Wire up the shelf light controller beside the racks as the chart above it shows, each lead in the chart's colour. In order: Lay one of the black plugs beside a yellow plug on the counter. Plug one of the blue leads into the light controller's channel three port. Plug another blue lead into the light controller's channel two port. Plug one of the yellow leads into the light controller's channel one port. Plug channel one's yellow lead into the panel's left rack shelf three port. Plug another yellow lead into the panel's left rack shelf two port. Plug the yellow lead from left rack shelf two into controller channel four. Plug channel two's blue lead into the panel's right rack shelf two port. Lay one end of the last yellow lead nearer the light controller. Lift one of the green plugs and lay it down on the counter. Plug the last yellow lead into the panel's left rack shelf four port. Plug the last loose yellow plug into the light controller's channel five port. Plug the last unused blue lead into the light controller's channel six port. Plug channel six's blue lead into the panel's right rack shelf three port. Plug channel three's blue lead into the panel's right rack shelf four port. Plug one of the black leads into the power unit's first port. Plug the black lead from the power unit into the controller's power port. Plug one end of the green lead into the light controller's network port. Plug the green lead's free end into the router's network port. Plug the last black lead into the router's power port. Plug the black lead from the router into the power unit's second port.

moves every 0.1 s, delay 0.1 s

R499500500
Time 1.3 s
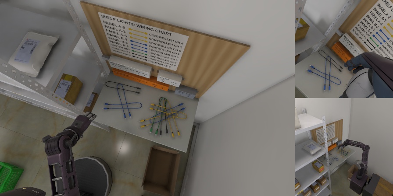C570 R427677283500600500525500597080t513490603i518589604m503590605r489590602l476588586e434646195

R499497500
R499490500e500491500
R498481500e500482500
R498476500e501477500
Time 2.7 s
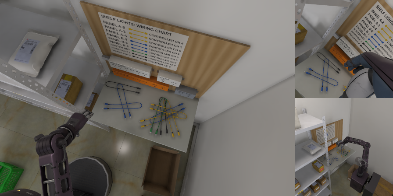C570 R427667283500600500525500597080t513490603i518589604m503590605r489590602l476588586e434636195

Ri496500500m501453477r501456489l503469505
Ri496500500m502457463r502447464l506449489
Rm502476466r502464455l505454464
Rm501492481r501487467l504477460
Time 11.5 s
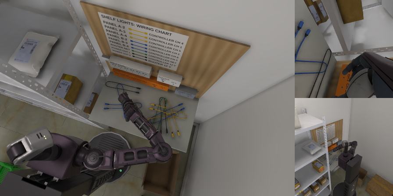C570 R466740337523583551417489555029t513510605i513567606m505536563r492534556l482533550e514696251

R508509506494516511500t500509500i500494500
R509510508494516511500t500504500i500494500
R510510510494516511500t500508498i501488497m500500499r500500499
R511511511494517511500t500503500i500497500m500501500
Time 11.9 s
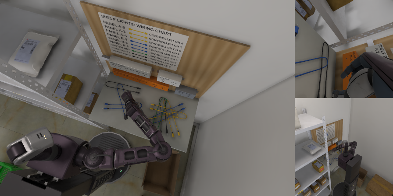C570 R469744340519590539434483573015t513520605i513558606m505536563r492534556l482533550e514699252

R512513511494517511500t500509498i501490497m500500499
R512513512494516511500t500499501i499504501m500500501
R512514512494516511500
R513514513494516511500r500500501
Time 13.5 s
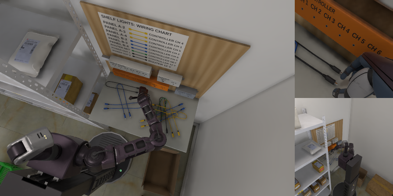C570 R486767355477597507523499597011t513522605i513556605m505536563r492534556l482533550e510710266

R499501500499502501500
hold
R499499499500500500500
R499499500
R496502502
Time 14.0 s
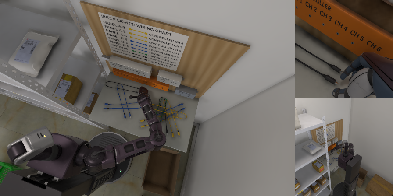C570 R486768355475597507527500596011t513522605i513556605m505536563r492534556l482533550e510710266

R490506507500499500500
R487510511
R488512512501498500500
R491513510
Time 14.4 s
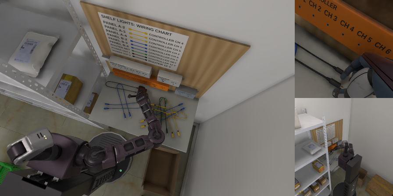C570 R483770358475597506526500597011t513522605i513556605m505536563r492534556l482533550e508712269

R495512505
R498510502
R499508500
R500505500
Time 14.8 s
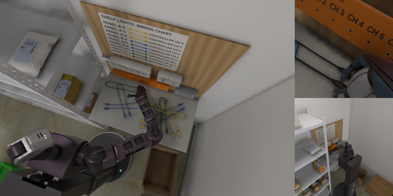C570 R481775360474596507524500597011t513522605i513556605m505536563r492534556l482533550e506715272

hold
R499500500
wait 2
R499500500
Rt500506500i500495500
hold
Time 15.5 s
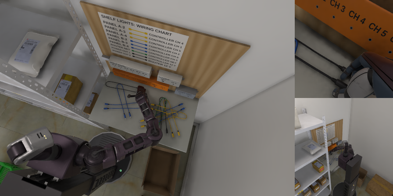C570 R482776360475596507524499597011t513522605i513556605m505536563r492534556l482533550e506716272

R499500499t500506500i500495500
Rt500506500i501494500
Rt500505500i501495500
Rt500502500i500498500
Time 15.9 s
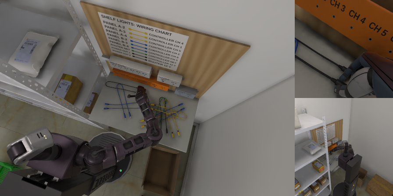C570 R482777360475596507524499597002t513529605i513551606m505536563r492534556l482533550e506716272

Rt500506498i501494498m500500499r500500499
Rt501511496i502489496m500500497r500500497l501501498
Rt501514494i502485494
R498498500m500500497
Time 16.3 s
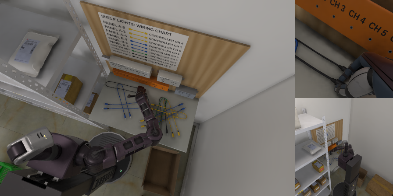C570 R482777360475596507524499597000t513530605i514549606m505536561r492534554l482533549e506716272

R498496500t501515495i502485495m500500497r500500498l500500498
Rr500500498
Rm500500497r500500498l500500498
hold
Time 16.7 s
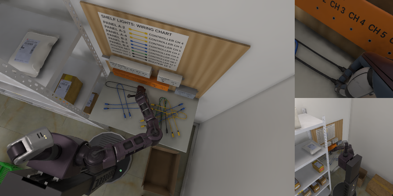C570 R481776360475596507524499597000t513530605i513549606m505537558r492534552l482533547e506716272

Rm500500497r500500498l500501498
hold
R499497499t502516494i503485493m500500498r500500498l500501498
R499495499i503484493m500500498r500501498
R501486498502499499500m500501498l500501498
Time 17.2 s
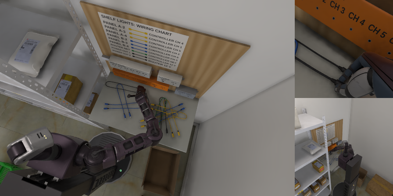C570 R481776360475596507524499597000t513530605i513549606m505537555r492533549l482534544e506716272

R504474494505496498500
R504457493508491497500r500501499
R499443495510486496500e512472486
R492434501511483495500
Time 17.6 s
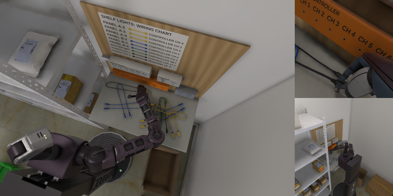C570 R483766359477597511519493598000t513530605i513549605m505538553r492535548l482535543e509712268

R486431506511482493500
R482432508511482491500r499501499
R478434508510484490500
R478433506511487489500
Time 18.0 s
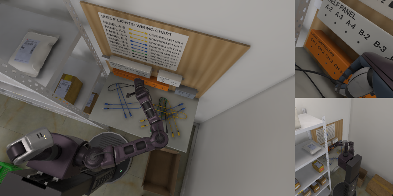C570 R479740361482596521494478597000t513530605i513549605m505538553r492535547l482535542e511701266

R481433503511490489500e500475506
R486430501512492488500
R490430499512494488500
R493431497513496489500
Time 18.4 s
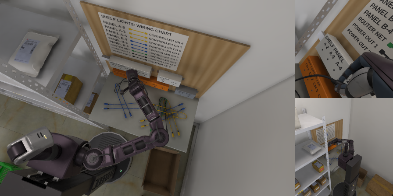C570 R473713363494594534475466591000t513530605i513549605m505538553r491536547l482535542e511691269

R495430497514497489500
R495431496513498489500e497474501
R495431496513499490500e496473502
R495431495513501491500e495474502
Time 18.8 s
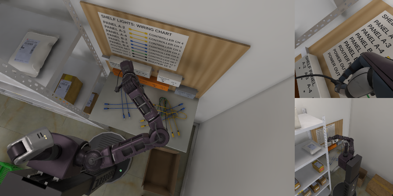C570 R471685363506587550465456582000t513530605i513549605m505538553r491536547l482535542e510682270

R496431495513502492500e493474504
R497432494513502494500e492475504
R496431494513502495500e490474506
R496432494512503496500e489473505
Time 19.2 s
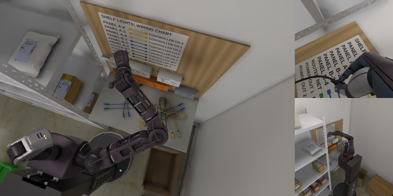C570 R470657361516575563460446574000t513530605i513549605m505538553r491536547l482535542e508671272

R496431494512504496500t503516494i502485494e486471506
R497437495511504497500e486473505
R497447496509504499500
R498464497507503500500
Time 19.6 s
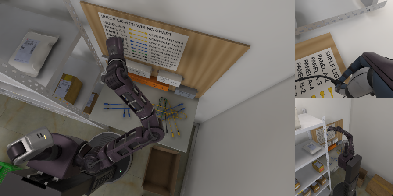C570 R470630360523564573460437567000t513530605i513549605m505538553r491536547l482535542e502660274

R499483498
hold
hold
R498500500
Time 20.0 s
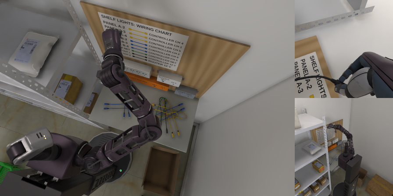C570 R470621359525559577462433564000t513530605i513549605m505538553r491536547l482535542e500656275

hold
hold
hold
hold
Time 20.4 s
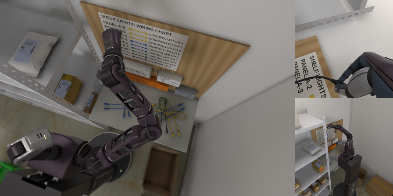C570 R470621359525559577462433564000t513530605i513549605m505538553r491536547l482535542e500656275

hold
hold
hold
hold
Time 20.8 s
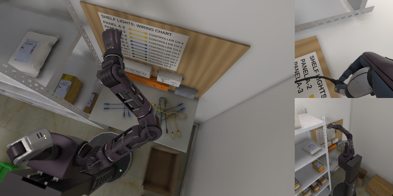C570 R470621359525559577462433564000t513530605i513549605m505538553r491536547l482535542e500656275

hold
hold
hold
hold
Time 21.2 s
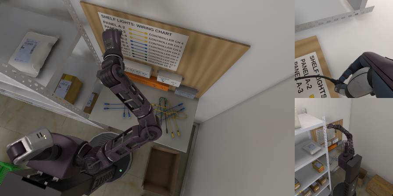C570 R470621359525559577462433564000t513530605i513549605m505538553r491536547l482535542e500656275

hold
hold
hold
Rt504517494
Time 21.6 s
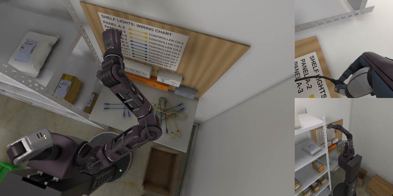C570 R470621359525559577462433564000t513530605i513549605m505538553r491536547l482535542e500656275

hold
hold
hold
hold
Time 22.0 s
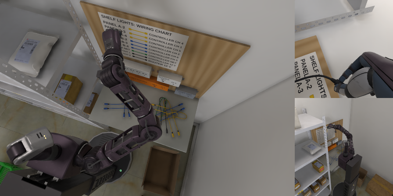C570 R470621359525559577462433564000t514530605i513548605m505538553r491536547l482535542e500656275

hold
hold
hold
Rt501517493
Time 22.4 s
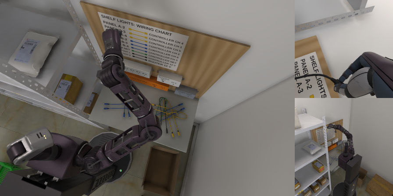C570 R470621359525559577462433564000t514530605i513548605m505538553r491536547l482535542e500656275

hold
hold
hold
hold
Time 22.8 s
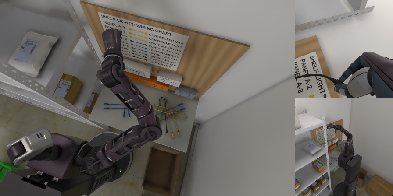C570 R470621359525559577462433564000t514530605i513549605m505538553r491536547l482535542e500656275

hold
hold
hold
hold
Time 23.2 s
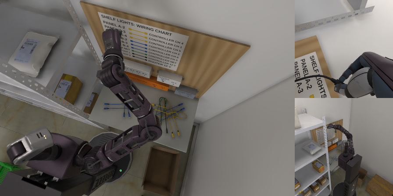C570 R470621359525559577462433564000t514530605i513549605m505538553r491536547l482535542e500656275

hold
hold
hold
hold
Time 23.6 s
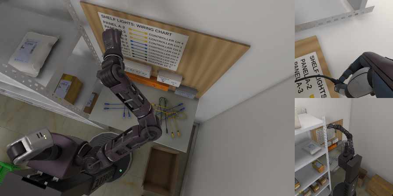C570 R470621359525559577462433564000t514530605i513549605m505538553r491536547l482535542e500656275

hold
hold
hold
hold
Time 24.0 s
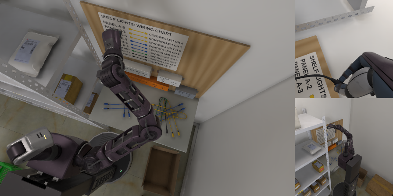C570 R470621359525559577462433564000t514530605i513549605m505538553r491536547l482535542e500656275

hold
hold
hold
hold
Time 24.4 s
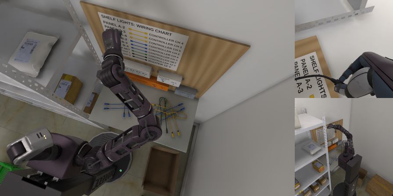C570 R470621359525559577462433564000t513530605i513549605m505538553r491536547l482535542e500656275

hold
hold
hold
hold
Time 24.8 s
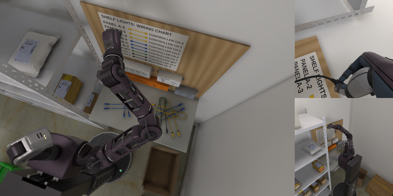C570 R470621359525559577462433564000t513530605i513549605m505538553r491536547l482535542e500656275

hold
hold
hold
hold
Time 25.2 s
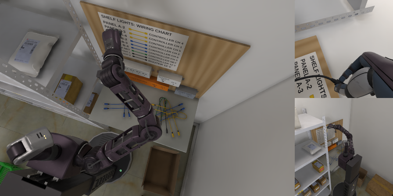C570 R470621359525559577462433564000t513530605i513549605m505538553r491536547l482535542e500656275

hold
hold
hold
hold
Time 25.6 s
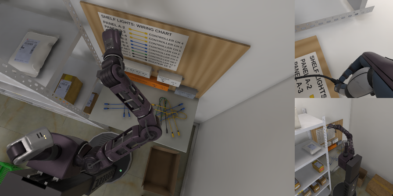C570 R470621359525559577462433564000t513531605i513549605m505538553r491536547l482535542e500656275

hold
hold
Rt501516494
hold
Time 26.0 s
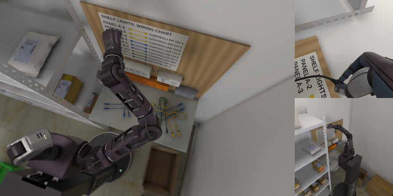C570 R470621359525559577462433564000t513531605i513549605m505538553r491536547l482535542e500656275

hold
hold
hold
hold
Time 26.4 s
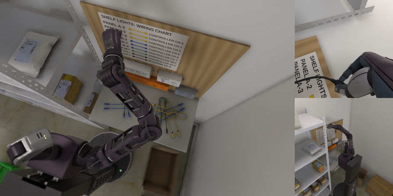C570 R470621359525559577462433564000t513531605i513549605m505538553r491536547l482535542e500656275

hold
hold
hold
hold
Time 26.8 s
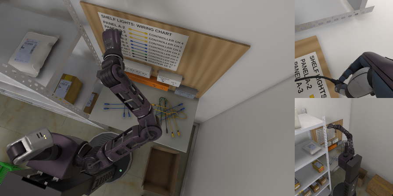C570 R470621359525559577462433564000t513531605i513549605m505538553r491536547l482535542e500656275

hold
hold
hold
hold
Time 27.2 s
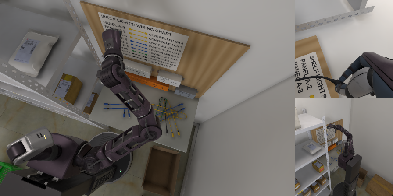C570 R470621359525559577462433564000t512531605i513549605m505538553r491536547l482535542e500656275

hold
hold
hold
hold
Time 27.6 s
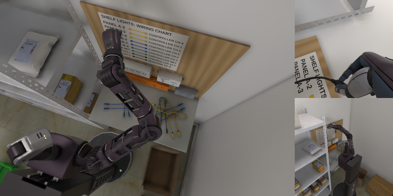C570 R470621359525559577462433564000t512531605i513549605m505538553r491536547l482535542e500656275

hold
hold
hold
Rt504516494
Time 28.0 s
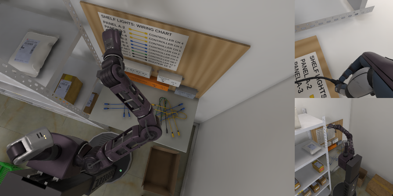C570 R470621359525559577462433564000t512531605i513549605m505538553r491536547l482535542e500656275

hold
hold
hold
hold
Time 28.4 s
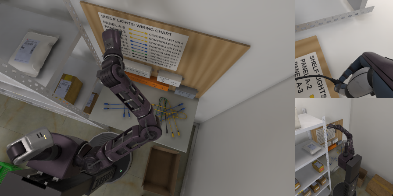C570 R470621359525559577462433564000t514530605i513549605m505538553r491536547l482535542e500656275

hold
hold
hold
R514497496500504500500
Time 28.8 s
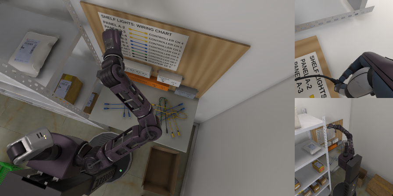C570 R470621359525559577462433564000t514530605i513549605m505538553r491536547l482535542e500656275

R530496493500507501500
R540495490501509502500
R541497490501510502500
R540498490500510503500
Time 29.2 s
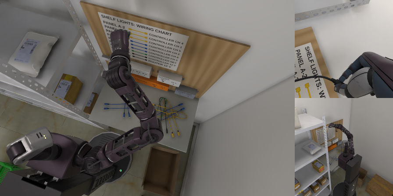C570 R480620357530559575468433566000t514530605i513549605m505538553r491536547l482535542e502657272

R539500490500510503500t501516494
R540502489499510503500e508505484
R540505488499510503500e508506483
R540508487499509503500
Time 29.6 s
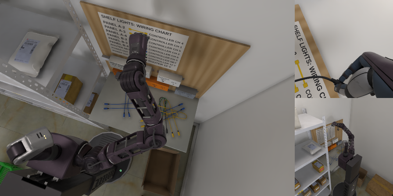C570 R497620352538561570480432570000t513530605i513549605m505538553r491536547l482535542e505660267

R539509488499509504500
R537510490498508504500
R535511491498508504500
R533512491498508504500
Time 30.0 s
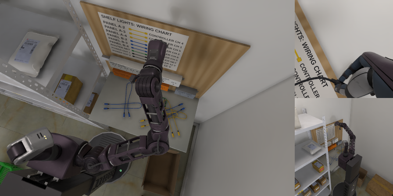C570 R513624347542564564493432573000t513531605i513549605m505538553r491536547l482535542e508663262

R531514492497508504500
R520526496496504502500
R505540502494498500500
R485546509493492499500e508519487
